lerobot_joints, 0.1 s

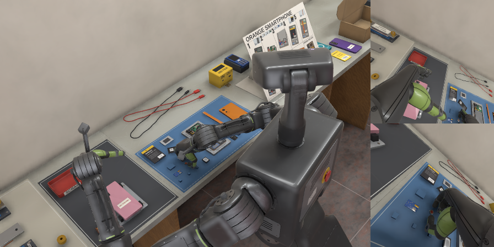R joints 44 27 -66 115 16 -98 76, 450 -76 -2, 0 1 -100, 99 -17 -1, 11, tips 17 29 106, 18 66 107, 6 43 74, -10 40 66, -22 39 60. L joints 47 41 -17 103 69 -86 78, 541 192 228, 3 -83 -56, -88 -29 38, 96, tips 15 12 123, 21 -106 124, 4 -106 125, -13 -107 122, -28 -104 102. Torso joints 435. Base. Camera -269 730 1148, 49 -57 -66, -80 -60 -8
{"right_j1.pos": 44.4, "right_j2.pos": 26.7, "right_j3.pos": -65.8, "right_j4.pos": 114.9, "right_j5.pos": 15.9, "right_j6.pos": -98.4, "right_j7.pos": 76.4, "right_grip.pos": 11, "right_thumb_x.pos": 17.0, "right_thumb_y.pos": 28.6, "right_thumb_z.pos": 106.0, "right_index_x.pos": 17.6, "right_index_y.pos": 65.7, "right_index_z.pos": 107.3, "right_middle_x.pos": 6.4, "right_middle_y.pos": 43.5, "right_middle_z.pos": 74.2, "right_ring_x.pos": -9.8, "right_ring_y.pos": 40.0, "right_ring_z.pos": 65.8, "right_little_x.pos": -21.6, "right_little_y.pos": 39.0, "right_little_z.pos": 59.5, "left_j1.pos": 46.8, "left_j2.pos": 41.0, "left_j3.pos": -16.7, "left_j4.pos": 103.3, "left_j5.pos": 68.5, "left_j6.pos": -85.7, "left_j7.pos": 78.5, "left_grip.pos": 100, "left_thumb_x.pos": 15.0, "left_thumb_y.pos": 12.0, "left_thumb_z.pos": 123.1, "left_index_x.pos": 21.1, "left_index_y.pos": -105.7, "left_index_z.pos": 124.2, "left_middle_x.pos": 4.0, "left_middle_y.pos": -106.2, "left_middle_z.pos": 125.3, "left_ring_x.pos": -12.6, "left_ring_y.pos": -106.9, "left_ring_z.pos": 121.5, "left_little_x.pos": -28.2, "left_little_y.pos": -104.4, "left_little_z.pos": 102.2, "t1.pos": 434.9, "forward.pos": 0.0, "left.pos": 0.0, "turn_left.pos": 0.0}

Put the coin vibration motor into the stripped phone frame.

{"right_j1.pos": 44.4, "right_j2.pos": 26.7, "right_j3.pos": -65.8, "right_j4.pos": 114.9, "right_j5.pos": 15.9, "right_j6.pos": -98.4, "right_j7.pos": 76.4, "right_grip.pos": 8, "right_thumb_x.pos": 17.0, "right_thumb_y.pos": 32.6, "right_thumb_z.pos": 106.0, "right_index_x.pos": 17.6, "right_index_y.pos": 61.7, "right_index_z.pos": 107.3, "right_middle_x.pos": 6.3, "right_middle_y.pos": 43.5, "right_middle_z.pos": 74.3, "right_ring_x.pos": -9.8, "right_ring_y.pos": 40.0, "right_ring_z.pos": 65.9, "right_little_x.pos": -21.2, "right_little_y.pos": 39.0, "right_little_z.pos": 58.8, "left_j1.pos": 46.8, "left_j2.pos": 41.0, "left_j3.pos": -16.7, "left_j4.pos": 103.3, "left_j5.pos": 68.5, "left_j6.pos": -85.7, "left_j7.pos": 78.5, "left_grip.pos": 100, "left_thumb_x.pos": 15.0, "left_thumb_y.pos": 11.9, "left_thumb_z.pos": 123.1, "left_index_x.pos": 21.1, "left_index_y.pos": -105.6, "left_index_z.pos": 124.2, "left_middle_x.pos": 4.0, "left_middle_y.pos": -106.2, "left_middle_z.pos": 125.3, "left_ring_x.pos": -12.6, "left_ring_y.pos": -106.9, "left_ring_z.pos": 121.5, "left_little_x.pos": -28.2, "left_little_y.pos": -104.4, "left_little_z.pos": 102.2, "t1.pos": 434.9, "forward.pos": -0.1, "left.pos": -0.1, "turn_left.pos": 0.0}
